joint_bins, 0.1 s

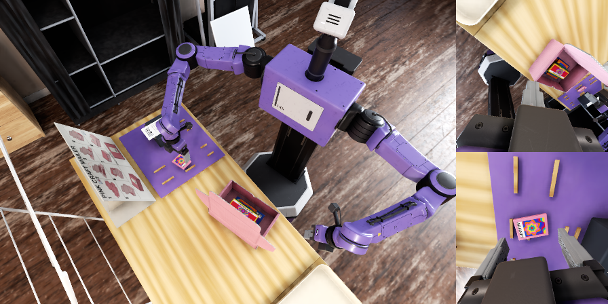R joints 76 69 94 103 -64 -95 59, 486 -327 884, 0 9 -100, 5 -99 -9, 91. L joints 109 78 74 106 -36 -93 82, 471 303 1013, 2 -43 -90, 46 -80 39, 0. Torso joints 758. Base. Camera 841 223 2000, -39 -30 -87, -63 77 2

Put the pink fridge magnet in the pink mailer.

122 126 125 126 120 138 124 247 128 128 128 128 128 128 128 0 128 128 128 128
